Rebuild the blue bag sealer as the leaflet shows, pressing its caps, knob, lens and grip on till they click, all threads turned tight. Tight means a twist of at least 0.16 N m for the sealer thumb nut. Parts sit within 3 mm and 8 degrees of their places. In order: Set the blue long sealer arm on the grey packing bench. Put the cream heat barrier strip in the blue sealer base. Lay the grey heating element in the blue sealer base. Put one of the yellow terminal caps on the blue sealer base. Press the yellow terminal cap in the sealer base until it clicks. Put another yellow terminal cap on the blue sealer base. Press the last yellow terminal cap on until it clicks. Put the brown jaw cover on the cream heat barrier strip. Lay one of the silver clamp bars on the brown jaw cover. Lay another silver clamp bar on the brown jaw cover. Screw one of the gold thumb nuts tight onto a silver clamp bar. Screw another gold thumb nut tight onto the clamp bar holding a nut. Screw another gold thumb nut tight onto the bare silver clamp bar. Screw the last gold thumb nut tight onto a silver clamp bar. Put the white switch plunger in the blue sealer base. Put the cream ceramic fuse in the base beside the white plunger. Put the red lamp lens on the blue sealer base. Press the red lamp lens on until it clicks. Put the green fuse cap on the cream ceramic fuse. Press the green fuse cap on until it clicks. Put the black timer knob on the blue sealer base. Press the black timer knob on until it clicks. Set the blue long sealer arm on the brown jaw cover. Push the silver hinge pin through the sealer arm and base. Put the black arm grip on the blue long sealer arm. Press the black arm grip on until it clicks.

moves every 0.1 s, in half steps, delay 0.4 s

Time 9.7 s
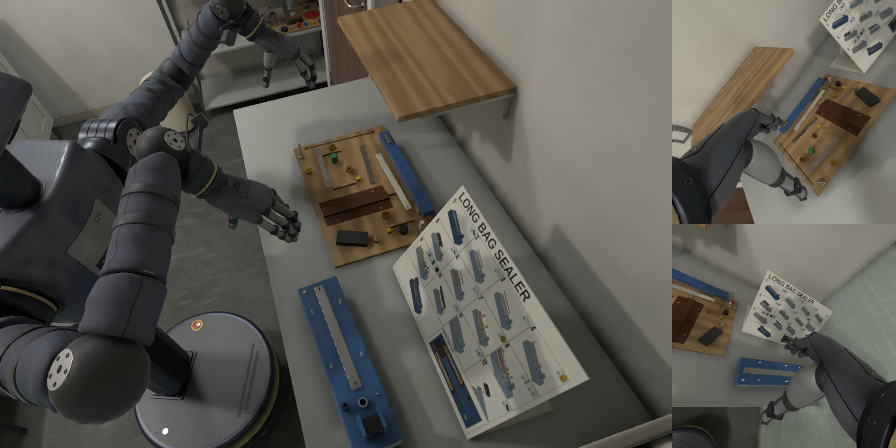C553 R454644361500600500600500492096t515488623i521606624m504606625r487607622l472604602e427604282 L457648475500600500400500509096t515512623i521394624m504394625r487393622l472396602e377651499

hold
R500496500 L500496500
R500484500e500484500 L500484500e500484500
R500466500e500466500 L500466500e500468500
R498452498e500456500 L498452498e500454500
R498446498e498452500 L498446498e500446502
R498452498e498454500 L498450500e500450500
R500456500e500456500 L500456500e500456500
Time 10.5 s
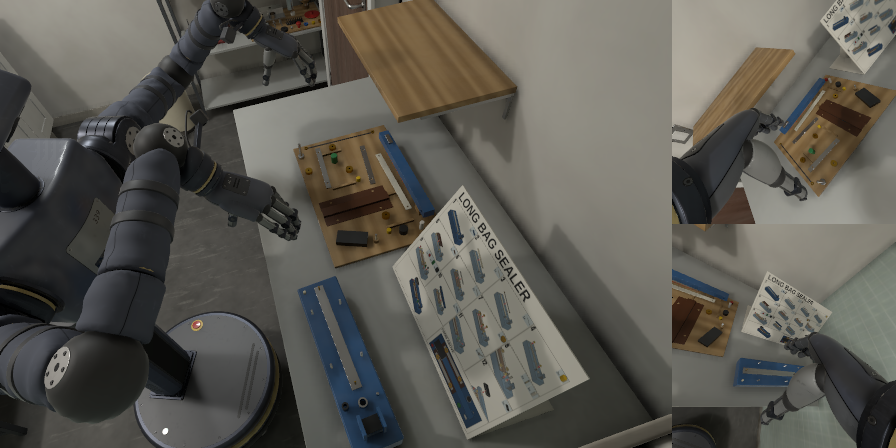C553 R454640361500600500600500492096t515488623i521606624m504606625r487607622l472604602e427600282 L457644475500600500400500509096t515512623i521394624m504394625r487393622l472396602e377648499

R500456500e500458500 L500458500e500458500
R500458500e500458500 L500460500e500460500
R500460500e500458500 L500460500e500460500
R500466500e502462500 L500464500e500464500
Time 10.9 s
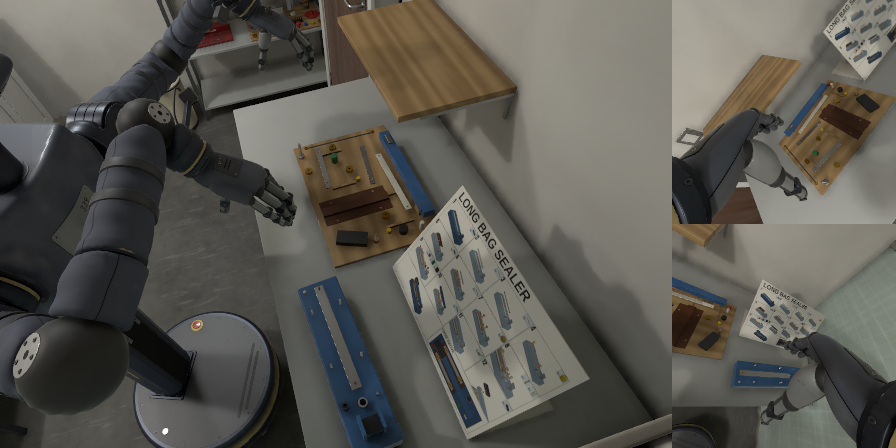C553 R454630361500600500600500492096t515488623i521606624m504606625r487607622l472604602e427590282 L457633475500600500400500509096t515512623i521394624m504394625r487393622l472396602e377637499

R500478500e502470500 L500476500e500478498
hold
hold
hold
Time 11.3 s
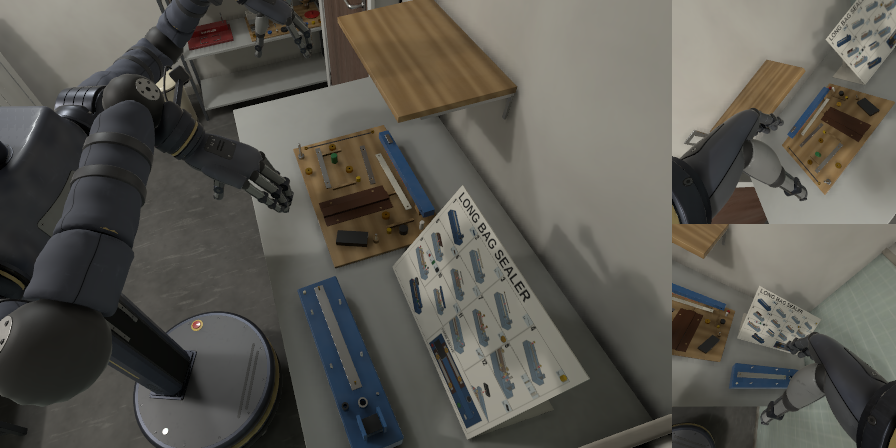C553 R454622361500600500600500492096t515488623i521606624m504606625r487607622l472604602e427583282 L457626475500600500400500509096t515512623i521394624m504394625r487393622l472396602e377630499

hold
hold
B500500496
B500500483
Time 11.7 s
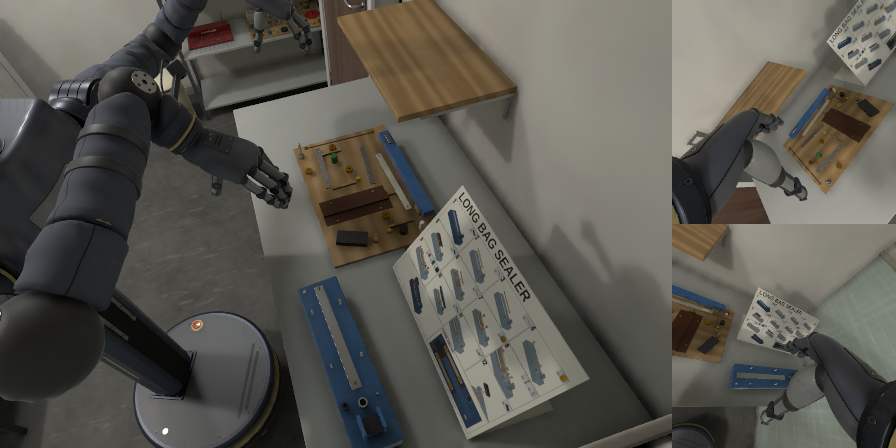C553 R454620361500600500600500492096t515488623i521606624m504606625r487607622l472604602e427580282 L457624475500600500400500509096t515512623i521394624m504394625r487393622l472396602e377628499

R500500498 L500500498 B500500464
L503500494 B500500448
R501500492 B500500441
R500500492 B500500445
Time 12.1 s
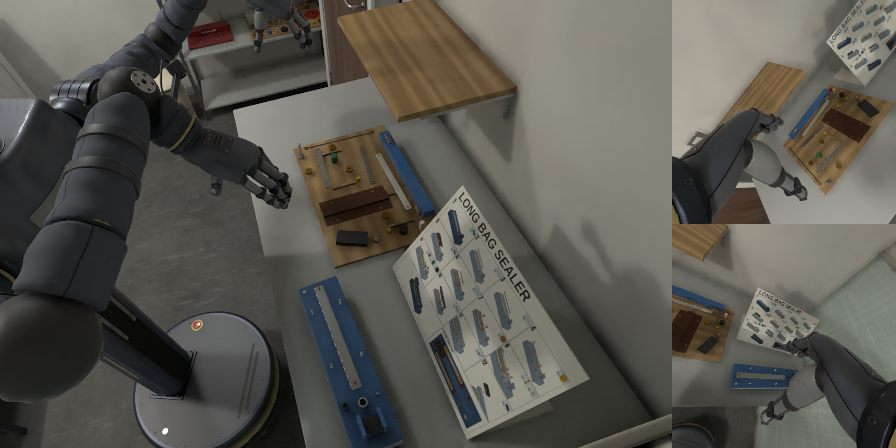C553 R454620361500600500600500491096t515488623i521606624m504606625r487607622l472604602e427580282 L458624474500600500400500509096t515512623i521394624m504394625r487393622l472396602e377628499

B500500457
B500500475
R498498508
L499500508
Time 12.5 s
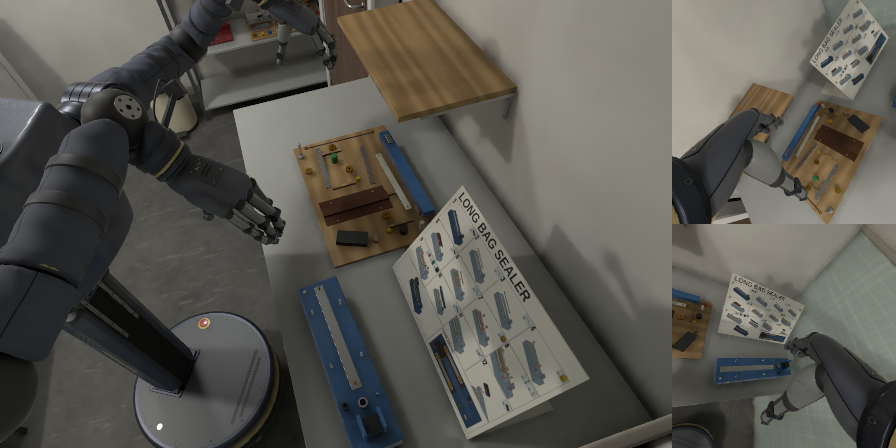C553 R452620341500600500597500474096t515488623i521606624m504606625r487607622l472604602e411580269 L475624452500600500403500526096t515512623i521394624m504394625r487393622l472396602e400627491

R500500506
R500500500
hold
hold
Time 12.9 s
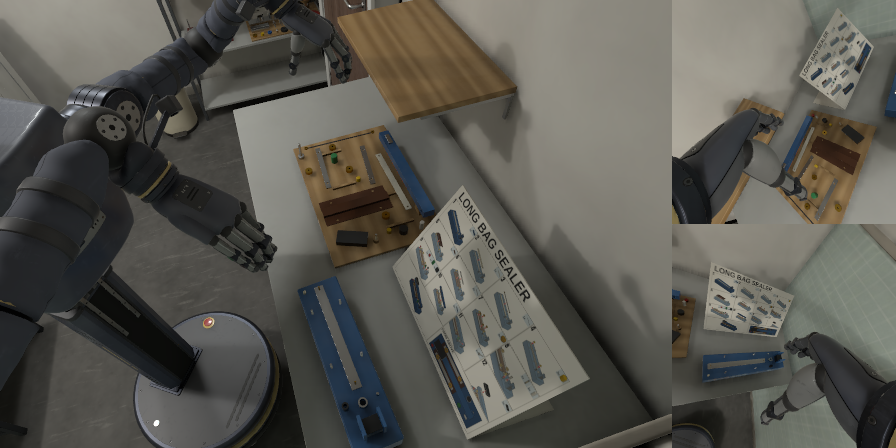C553 R450620337500600500595500470096t515488623i521606624m504606625r487607622l472604602e407580266 L479624447500600500405500530096t515512623i521394624m504394625r487393622l472396602e406627488

hold
hold
E502500
E518504
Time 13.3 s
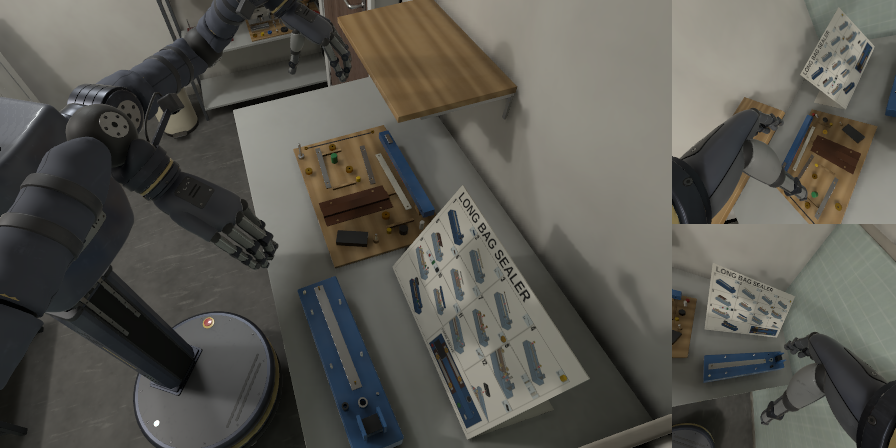C553 R451620337500600500595500470096t515488623i521606624m504606625r487607622l472604602e407580266 L479624447500600500405500530096t515512623i521394624m504394625r487393622l472396602e406628488

E542509
E562514
E563514
E544510
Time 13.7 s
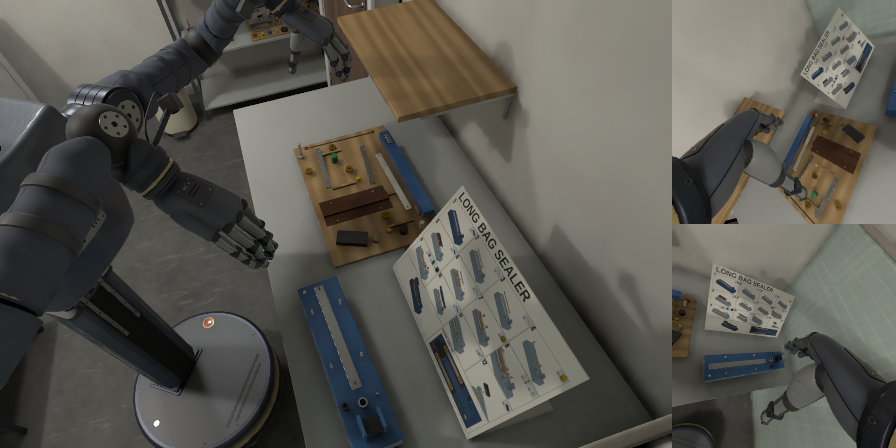C553 R451620337500600500595500470096t515488623i521606624m504606625r487607622l472604602e407580266 L479624447500600500405500530096t515512623i521394624m504394625r487393622l472396602e406628488

hold
hold
hold
hold
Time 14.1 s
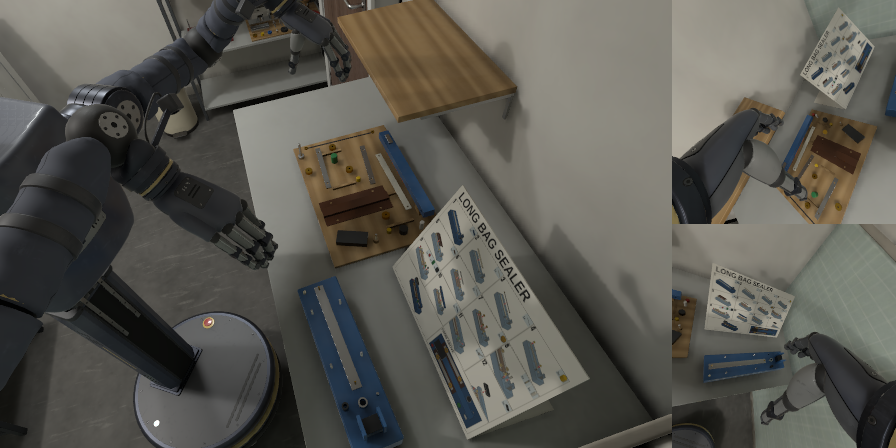C553 R451620337500600500595500470096t515488623i521606624m504606625r487607622l472604602e407580266 L479624447500600500405500530096t515512623i521394624m504394625r487393622l472396602e406628488

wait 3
Le505510497
Le514522491
Le519526488
Le524526485
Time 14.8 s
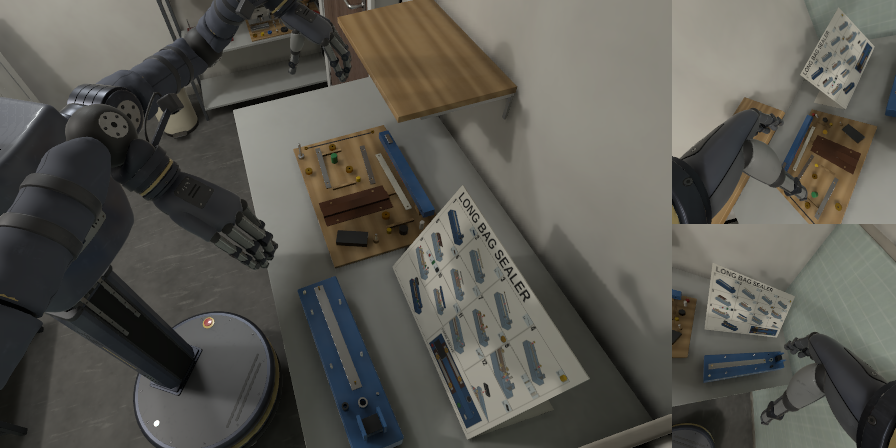C553 R451620337500600500595500470096t515488623i521606624m504606625r487607622l472604602e407580266 L479624447500600500405500530096t515512623i521394624m504394625r487393622l472396602e406628488

Le526526483
Le529530480
Le527526479
hold
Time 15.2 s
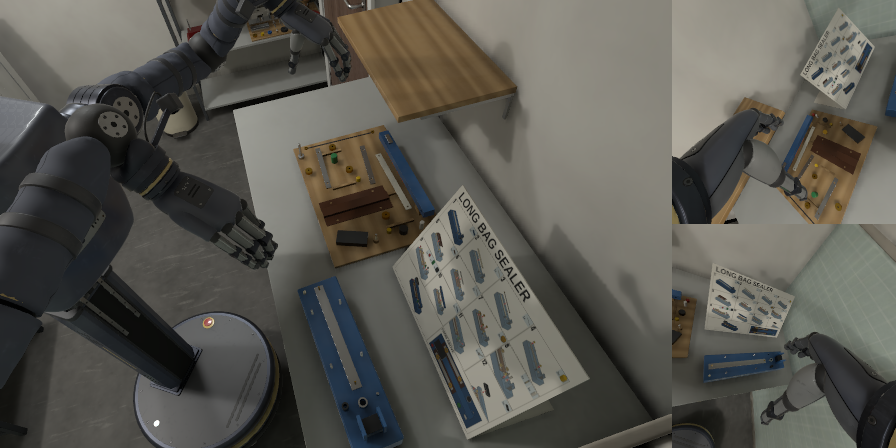C553 R451620337500600500595500470096t515488623i521606624m504606625r487607622l472604602e407580266 L479624447500600500405500530096t515512623i521394624m504394625r487393622l472396602e408631486

hold
hold
hold
hold
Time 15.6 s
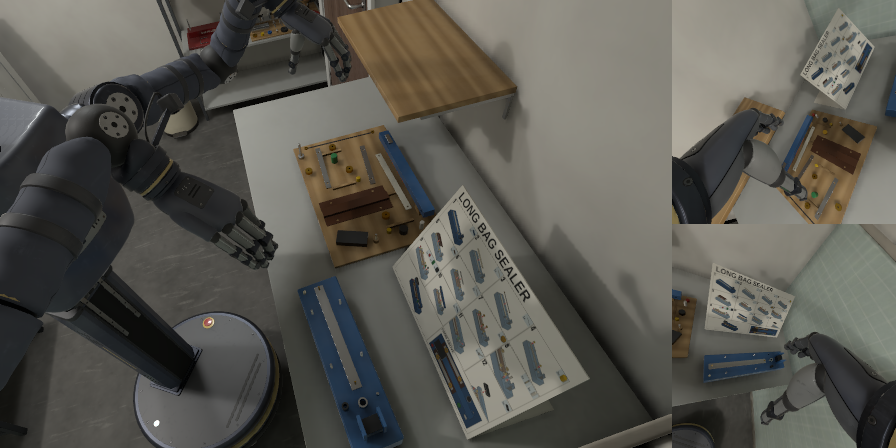C553 R451620337500600500595500470096t515488623i521606624m504606625r487607622l472604602e407580266 L479624447500600500405500530096t515512623i521394624m504394625r487393622l472396602e415637482

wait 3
Li501500500r500508501l500501501
Li502500500m501500500r500538496l502520507
Lm502500500r502562471l505552498
Li502500500r502552451l507562471
Lr503524452l505539452
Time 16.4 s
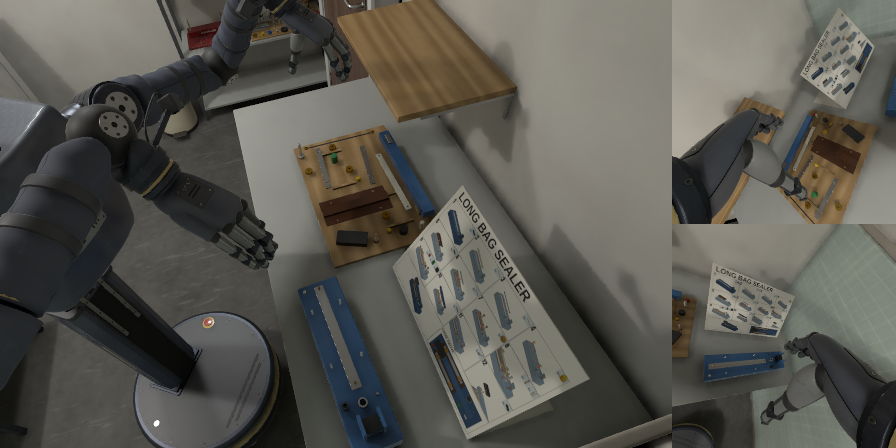C553 R451620337500600500595500470096t515488623i521606624m504606625r487607622l472604602e407580266 L479624447500600500405500530096t515512623i521394624m504394625r487393622l472396602e414637482

Ll502512464
Ll500499484
hold
L502506500t500492501i500511501m500508500r500500499l500500497
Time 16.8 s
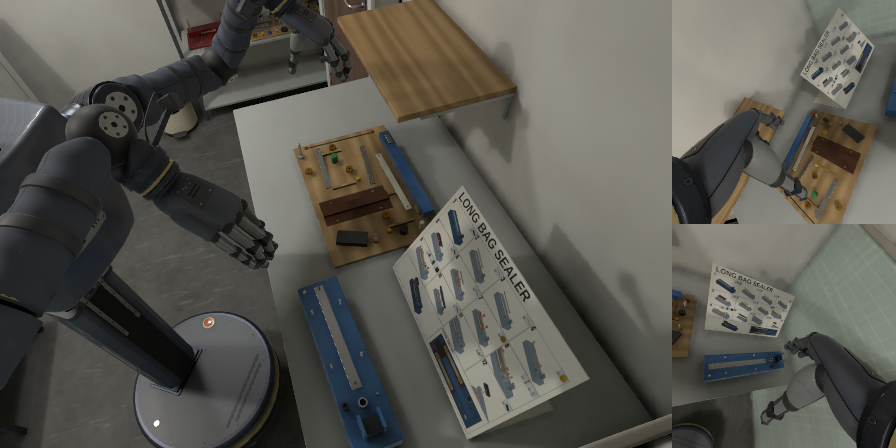C553 R451620337500600500595500470096t515488623i521606624m504606625r487607622l472604602e407580266 L479624447500600500405500530096t515512623i523395624m506394625r489456593l477450599e414637482

L505518503498496498500t500488501i500515501m500512500e487510503
L511536506499494496500t500487501i500513500m500512500e476522505
L514556509499492494500t500488500i500511500m500512500e471540500
L518578510499490494500t500487500i500512500m500512500e472566486
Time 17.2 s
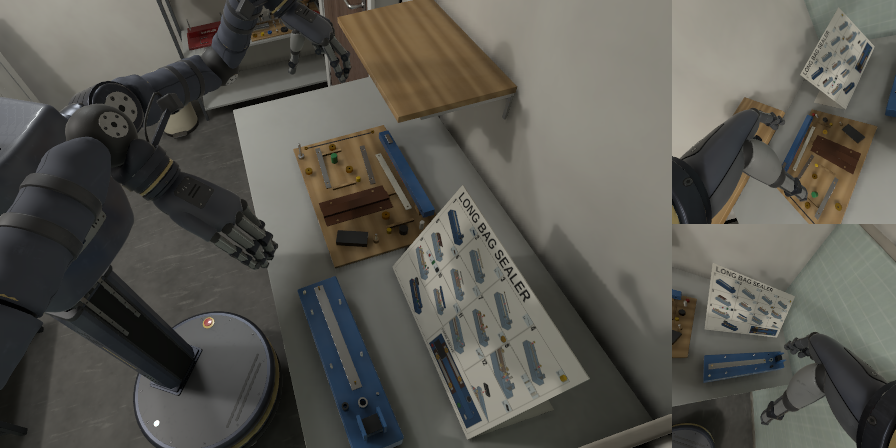C553 R451620337500600500595500470096t515488623i521606624m504606625r487607622l472604602e407580266 L479624447500600500405500530096t515512623i524395624m506394625r490460567l479461561e414637482

L522596511497488493500t500488500i500511500m500512500e469582475
L527604510498486491500t500495500i500505500m500506500
L528606512500484492500t500497500i500503500m500505500
L532604513500482492500t500497500i500501500m500504500
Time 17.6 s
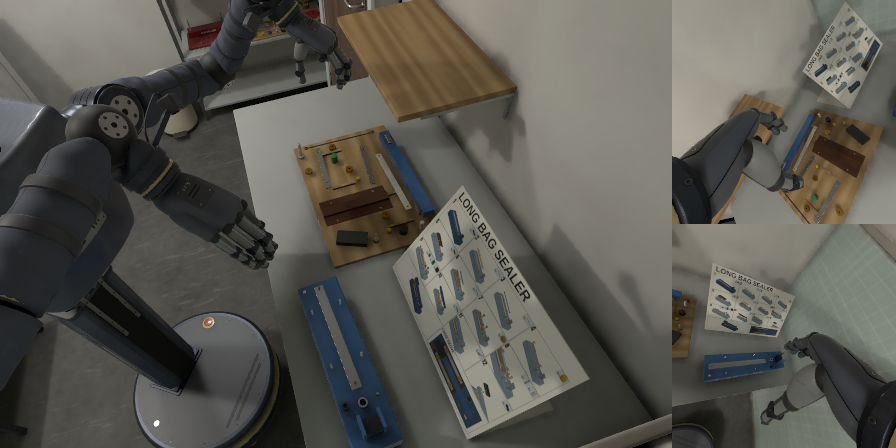C553 R451620337500600500595500470096t515488623i521606624m504606625r487607622l472604602e407580266 L481633449503600499403503526068t515495624i524414625m506411625r490460566l478461560e409646481

L536602514500482492500t500501500m501500500
L542600515501480494500t500492499i499505499m500504499r500500499l501499499
L548598516501480494500t500498500i499500500m500501500r499500500l501500500
L553594518499480494500t500492499i500503500m500505499r500500499l500500499
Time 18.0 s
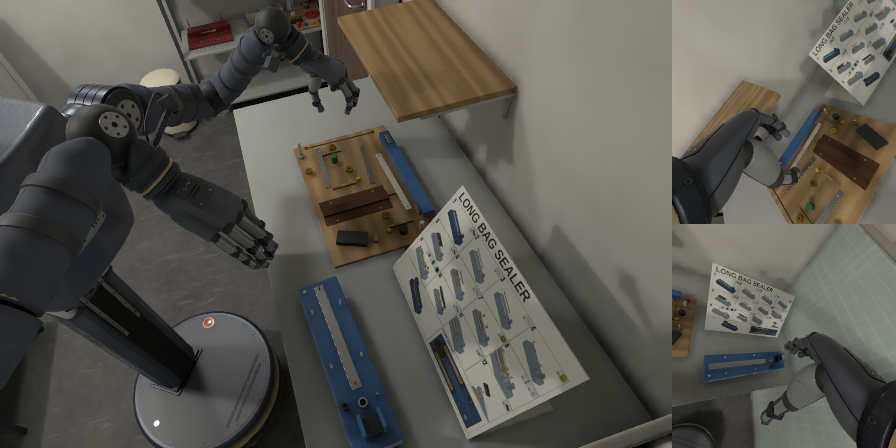C553 R451620337500600500595500470096t515488623i521606624m504606625r487607622l472604602e407580266 L487655451509600498402509515051t515487624i524422625m506420625r490460566l478461560e401663475

L561590519499478494500t500502500i501498500m500499500r500500501l500500501
L570582519501478494500
L575576520501478496500
L581568522500478498500
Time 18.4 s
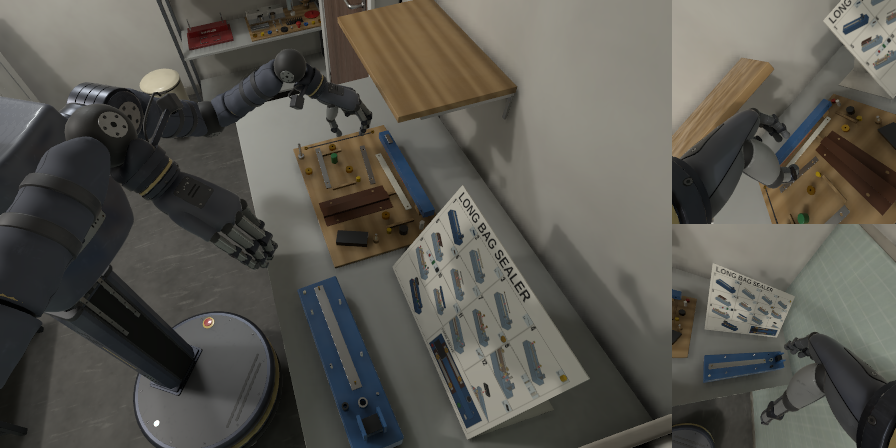C553 R451620337500600500595500470096t515488623i521606624m504606625r487607622l472604602e407580266 L497677455513599500401513501044t515482624i523424625m506423625r490460566l479461559e398672468

L587560523500480498500
L583550522500482498500
L572538519502484498500
L554530514502490498500
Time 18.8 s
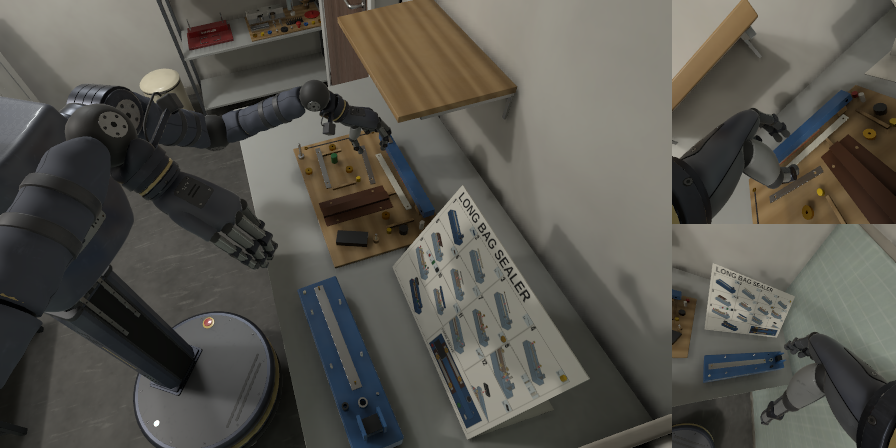C553 R451620337500600500595500470096t515488623i521606624m504606625r487607622l472604602e407580266 L512695459515599502402516485046t515484624i524423625m506422625r490460566l479461560e406675460

L535524510501494496500
L519516506
hold
hold
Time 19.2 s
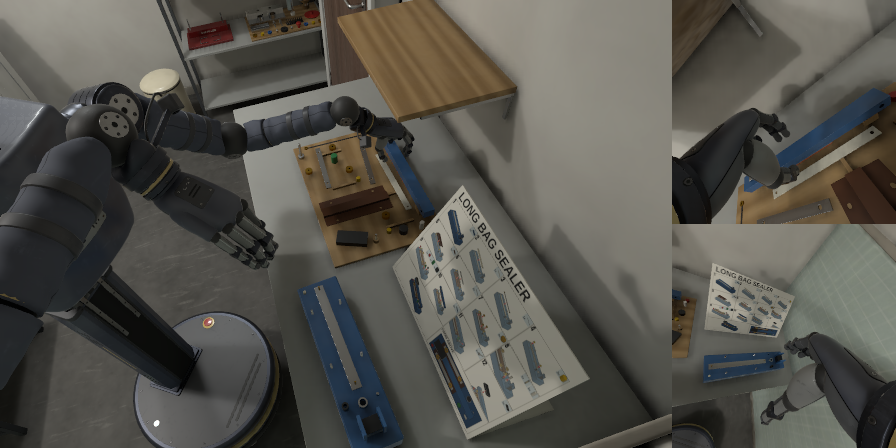C553 R451620337500600500595500470096t515488623i521606624m504606625r487607622l472604602e407580266 L528705463515599505405516474046t515484624i524423625m506422625r490460566l479461560e419674453

hold
hold
hold
hold
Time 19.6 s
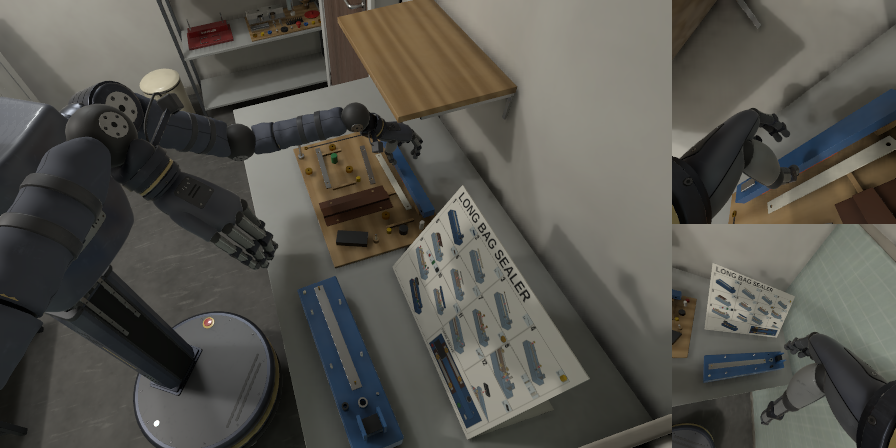C553 R451620337500600500595500470096t515488623i521606624m504606625r487607622l472604602e407580266 L531708464516599505405517472046t515484624i524423625m506422625r490460566l479461560e421673451

L500502500500498502500
L500506500499498506500
L502510500496500509500
L502512500495500513500
L502518500495500515500
L502520500496500518500
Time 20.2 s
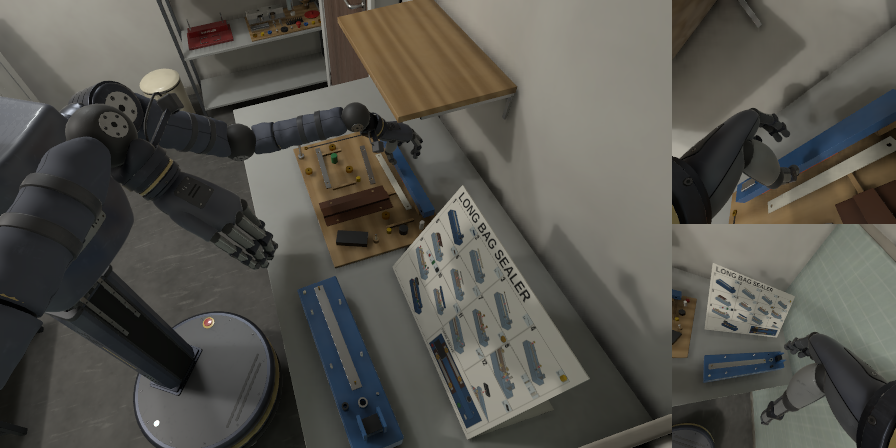C553 R451620337500600500595500470096t515488623i521606624m504606625r487607622l472604602e407580266 L531709465515599505406515471046t515484624i524423625m506422625r490460566l479461560e422673451

L500526500497500514500
L500528500498500508500
L500524500
L500514500
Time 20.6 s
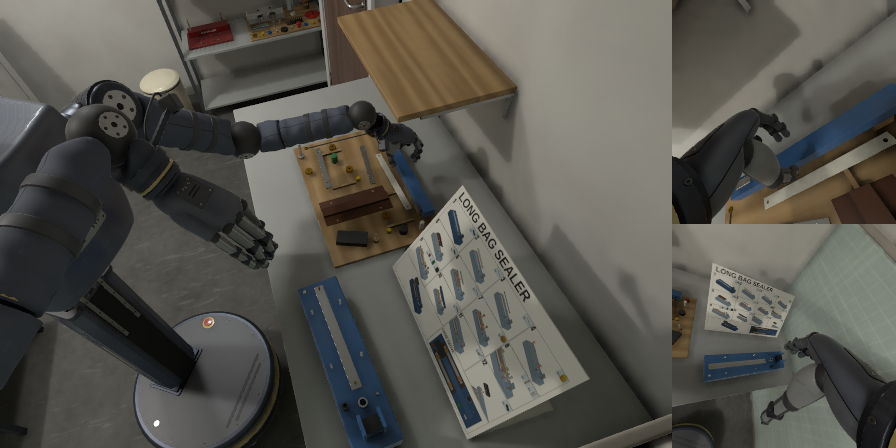C553 R451620337500600500595500470096t515488623i521606624m504606625r487607622l472604602e407580266 L532712465506600501405506471046t515484624i524423625m506422625r490460566l479461560e425671450

L498506500500500500500
hold
hold
L500500500t500496500i500504500m500503500
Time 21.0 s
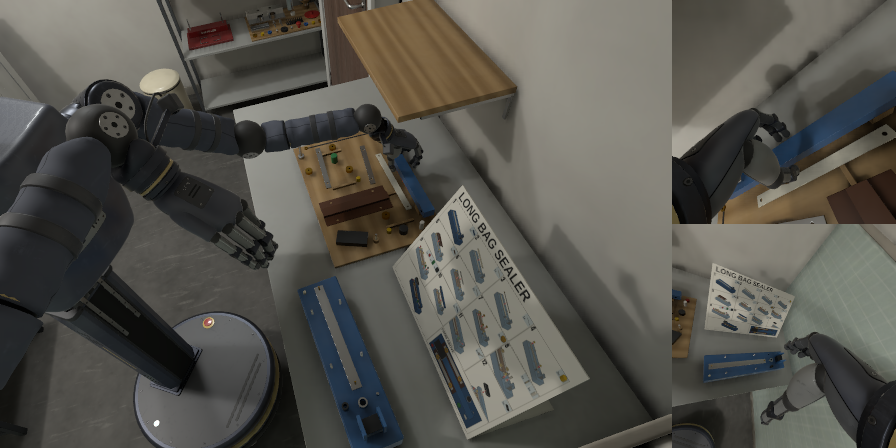C553 R451620337500600500595500470096t515488623i521606624m504606625r487607622l472604602e407580266 L532717465500600500404500471046t515484624i524423625m506422625r490460566l479461560e429669448

Lt500495500m500504500
Li500504500m500504500
Lt500496500i500504500m500504500
Lt500497500i500504500m500504500
Lt500497500i500504500m500504500
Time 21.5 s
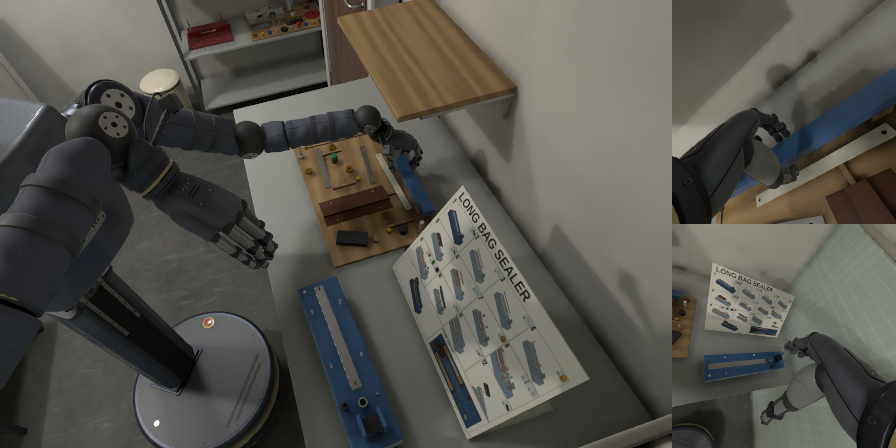C553 R451620337500600500595500470096t515488623i521606624m504606625r487607622l472604602e407580266 L531718465500600500404500471043t515482624i524425625m506424625r490460566l479461560e429669448

Lt500497500i500504500m500504500
Lt500497500i500504500m500504500
Lt500501500i500499500m500504500
Lt500494499i499502499m500502499r500500499l500500499
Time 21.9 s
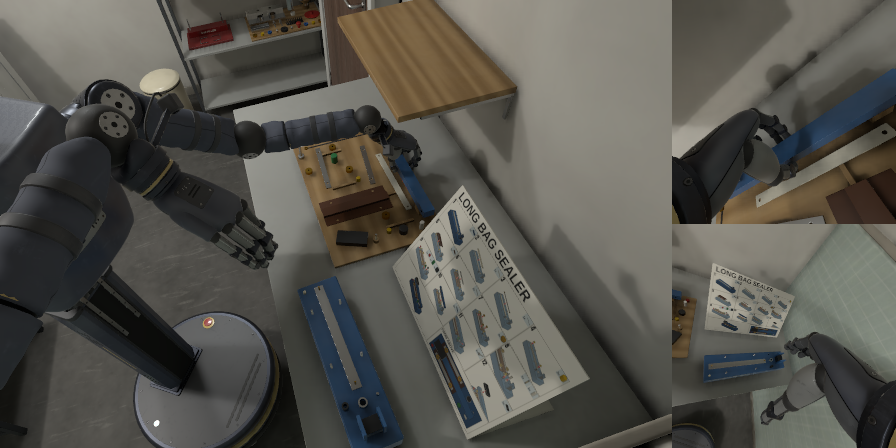C553 R451620337500600500595500470096t515488623i521606624m504606625r487607622l472604602e407580266 L531718465500600500404500471033t515477624i524430625m506429625r490460566l479461560e429669448

Lt501480495i498509498m500507497r500500497l500500497
Lt503468489i498515496m500513495l501500497
Lt504466487i498516495m499515494r500500497
Li498517494m499516493r500500497l501499497
Lr500500497
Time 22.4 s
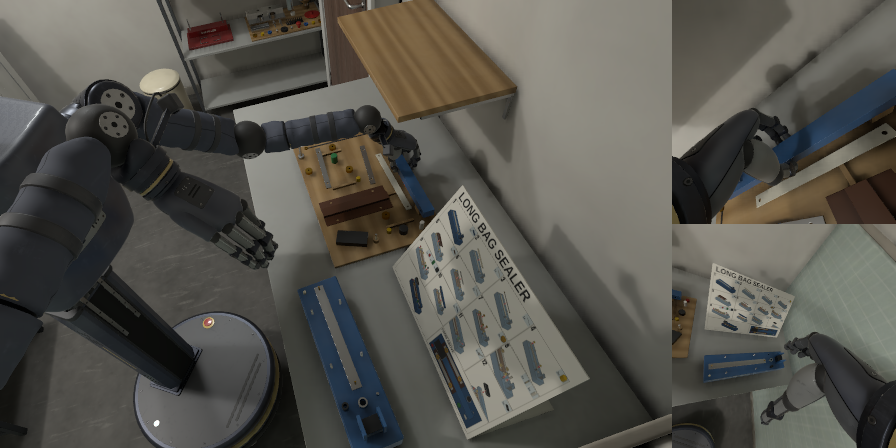C553 R451620337500600500595500470096t515488623i521606624m504606625r487607622l472604602e407580266 L531718465500600500404500471030t515477624i524432625m506433625r490460566l479461560e429669448

Lr500500497l500500498
Li498517495r500500497l500500498
hold
L500496500r500499497l500499498
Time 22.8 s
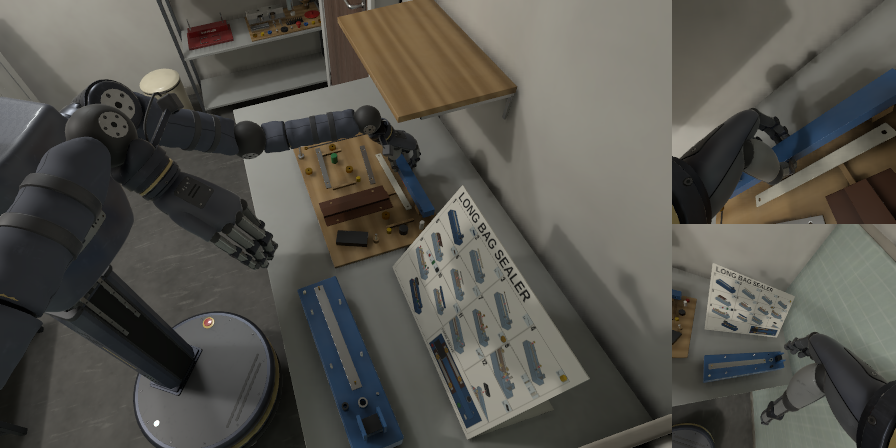C553 R451620337500600500595500470096t515488623i521606624m504606625r487607622l472604602e407580266 L531718464500600500404500471026t515474624i524433625m506433625r490460562l479460556e429669448

L500490500
L500482500
L496472499r499499499l500499499
L483466494
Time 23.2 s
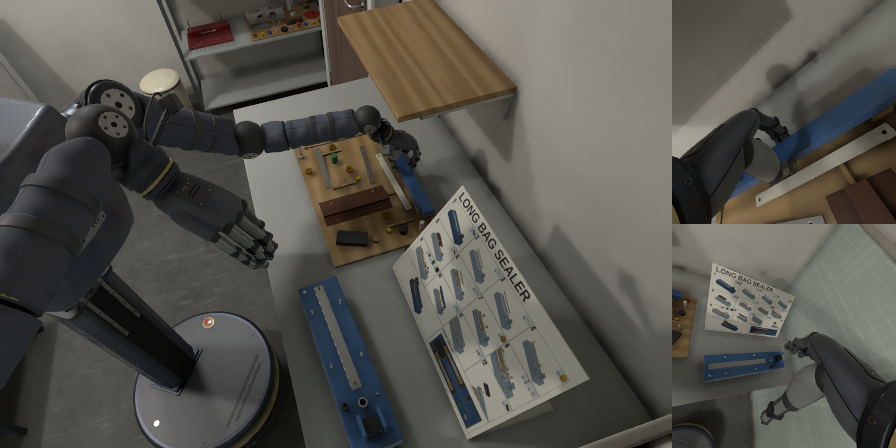C553 R451620337500600500595500470096t515488623i521606624m504606625r487607622l472604602e407580266 L531718464500600500404500471026t515474624i524433625m506433625r490460559l479460553e429669448

L466460489
L443462480t503467487i498518494r500498499
L424470471
L411478467500502502500
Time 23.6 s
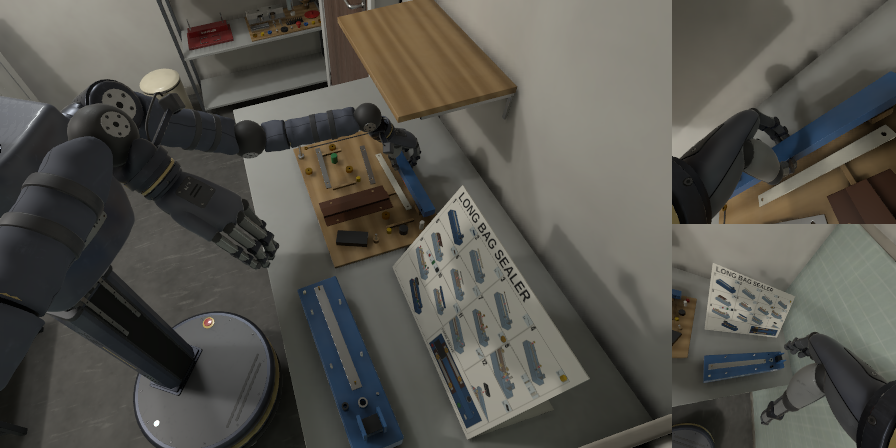C553 R451620337500600500595500470096t515488623i521606624m504606625r487607622l472604602e407580266 L531714464500600500404500471026t515474624i524433625m506433625r490458557l478459552e427669449

L406482463
L402488461
L402494461
L402496463
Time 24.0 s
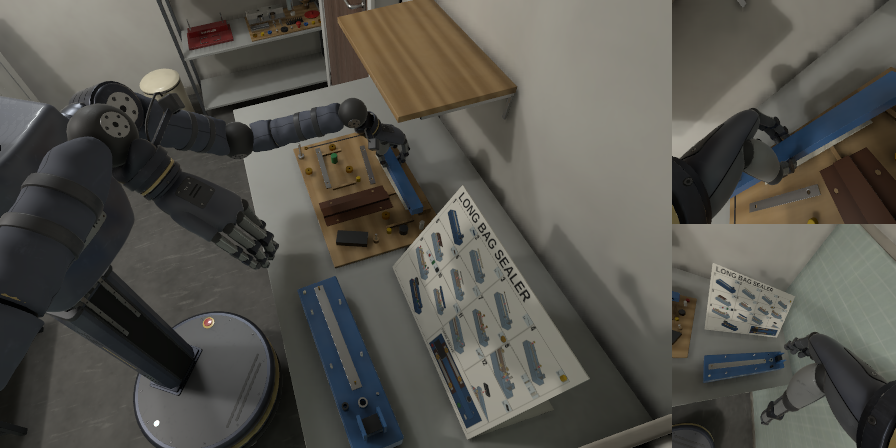C553 R451620337500600500595500470096t515488623i521606624m504606625r487607622l472604602e407580266 L518708460500600500404500471026t515474624i524433625m506433625r490457556l478458551e413676455

L403496467
L400498468
L400500472
L399502476
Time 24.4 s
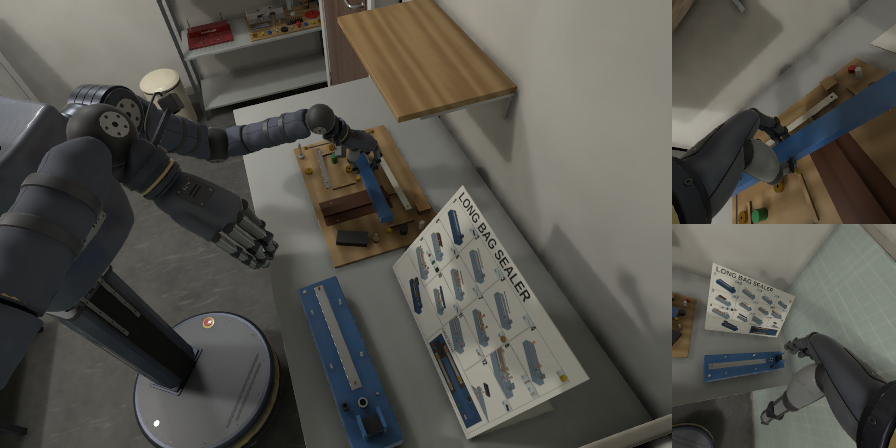C553 R451620337500600500595500470096t515488623i521606624m504606625r487607622l472604602e407580266 L500706453500600500404500471026t515474624i524433625m506433625r490457556l478458551e400680457

L398506480
L396510488
L397512494
L401516503500500500500
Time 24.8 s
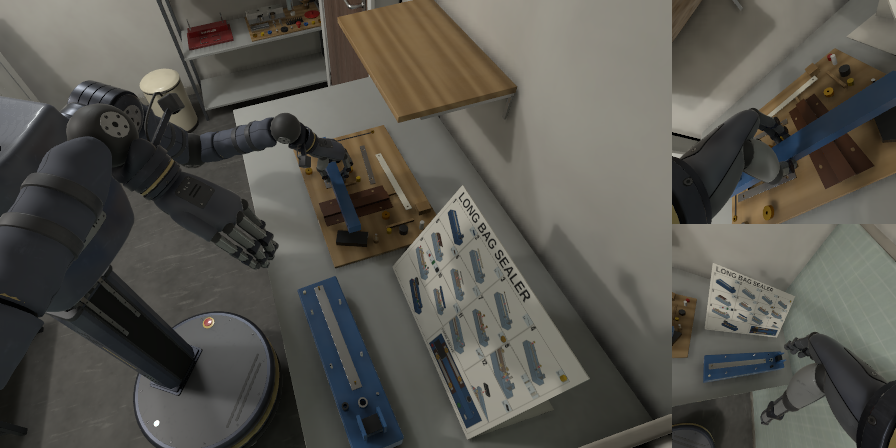C553 R451620337500600500595500470096t515488623i521606624m504606625r487607622l472604602e407580266 L476706446500600500404500471026t515474624i524433625m506433625r490457556l478458551e376684457

L408522511
L423528514
L444530515500502500500
L467524511
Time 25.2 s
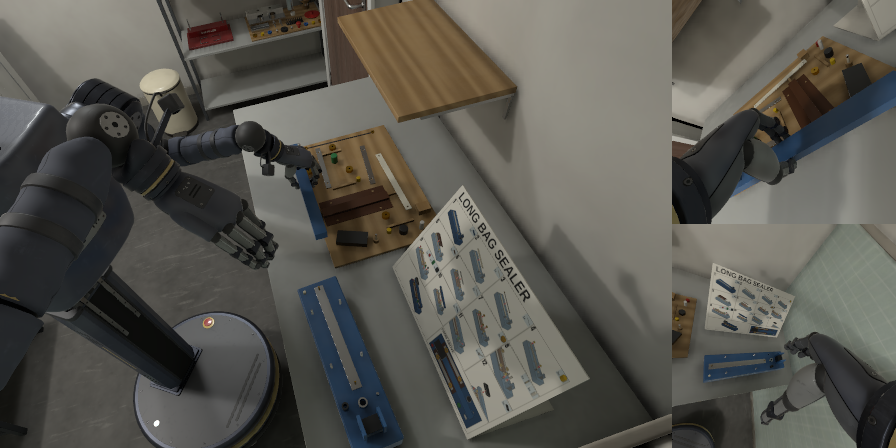C553 R451620337500600500595500470096t515488623i521606624m504606625r487607622l472604602e407580266 L455709444500600500404500471026t515474624i524433625m506433625r490457556l478458551e352682454

L485518505500500502500
L496508501
hold
hold
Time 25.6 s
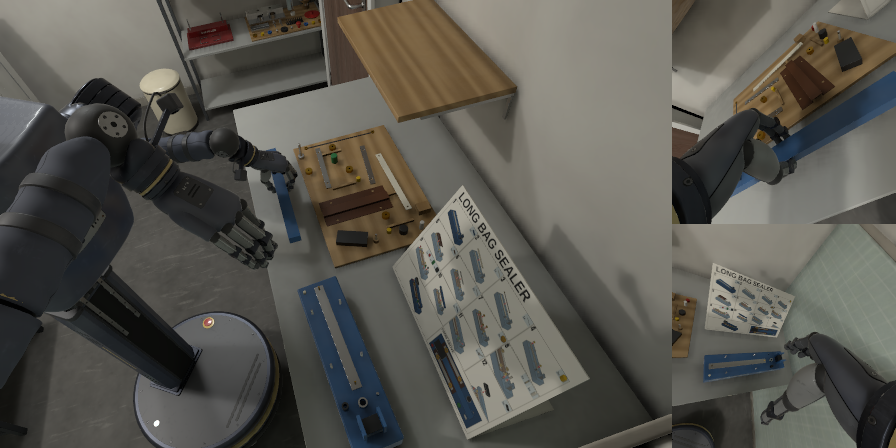C553 R450620337500600500595500470096t515488623i521606624m504606625r487607622l472604602e407580266 L441714446501600500404501472026t515474624i524433625m506433625r490457556l478458551e338677451

hold
hold
L498502500
L498508500
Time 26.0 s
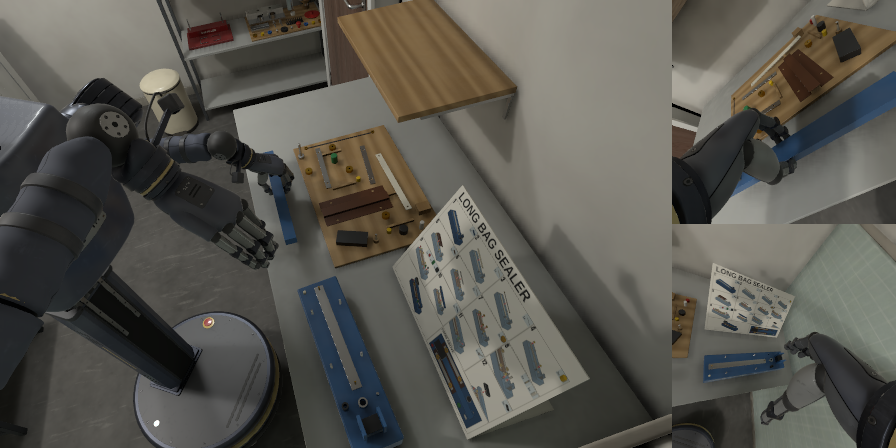C553 R451620337500600500595500470096t515488623i521606624m504606625r487607622l472604602e407580266 L439717447500600500404500472026t515474624i524433625m506433625r490457556l478458551e336676450

L498510500
L500510498
L500508498
L500504500
hold
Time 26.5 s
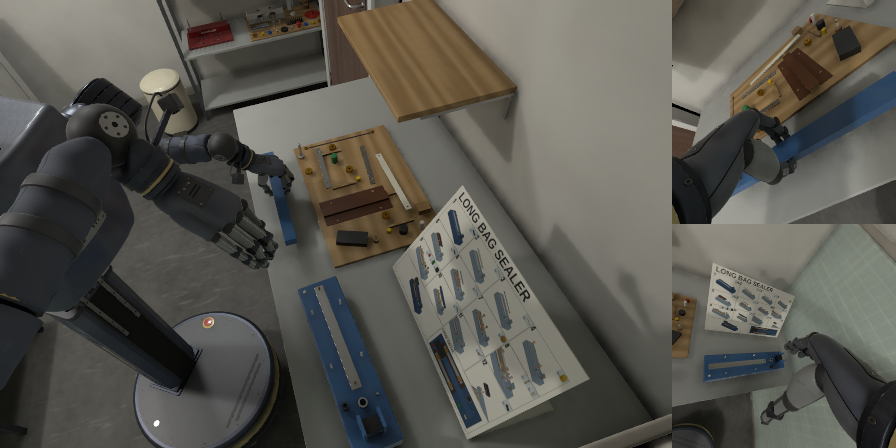C553 R451620337500600500595500470096t515488623i521606624m504606625r487607622l472604602e407580266 L439718447500600500404500472026t515474624i524433625m506433625r490457556l478458551e335676449

hold
L498498500t503474492i498514496m500512496
L498496500t501491498i499505499m500504499
Lt500501500i500499500m500499500
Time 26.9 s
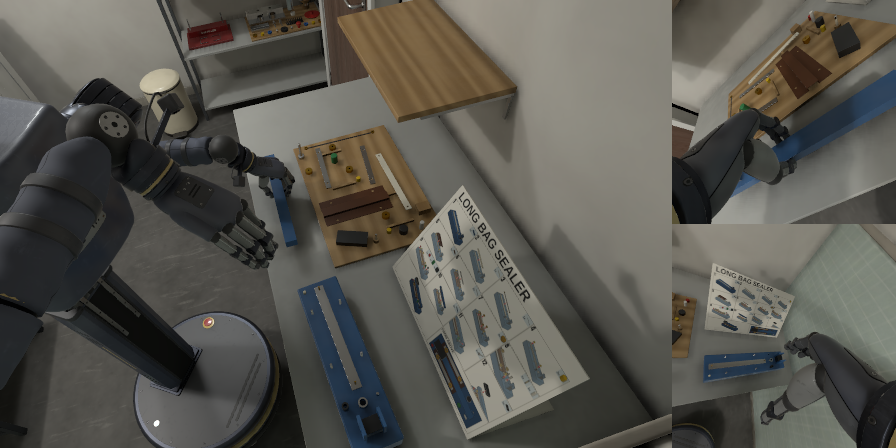C553 R451620337500600500595500470096t515488623i521606624m504606625r487607622l472604602e407580266 L439720447500600500404500472026t515474624i524433625m506433625r490457556l478458551e335676449

L500494500t500502500i500498500m500498500
L500488500t500502500i500497500m500497500
L500482500t500503500i500496500m500496500
L500474500t500508500i500493500m500493500r500502503l500501502
L500468500t500507500m500495500r500501503l501502505
L500466500t500503500r500502506l500501504
